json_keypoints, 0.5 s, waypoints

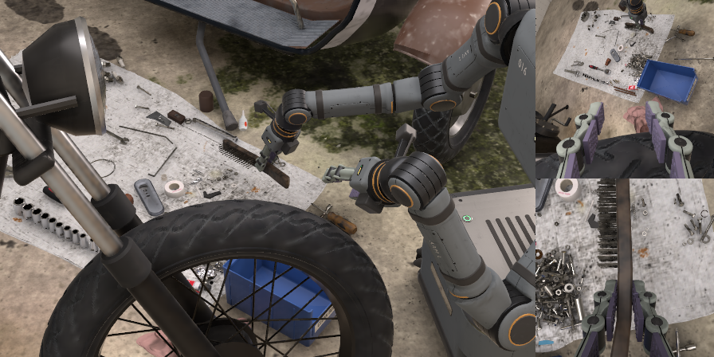R 525 -491 152, 29 -28 -91, -84 -53 -10, 14. L 483 104 591, 26 -73 -63, -79 22 -58, 45. Camera 784 1182 1576, -12 -74 -66, -99 17 -1
{"right": {"points": [490.2, -457.1, 261.5, 539.2, -482.0, 153.5, 510.2, -500.2, 150.0]}, "left": {"points": [451.9, 192.5, 666.7, 457.2, 111.5, 572.5, 508.7, 97.4, 610.2]}}

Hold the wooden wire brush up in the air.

{"right": {"points": [585.8, -330.0, 385.5, 633.2, -328.0, 274.8, 615.1, -334.9, 268.8]}, "left": {"points": [609.7, 53.0, 660.0, 616.3, -12.1, 554.3, 676.3, -15.2, 580.1]}}
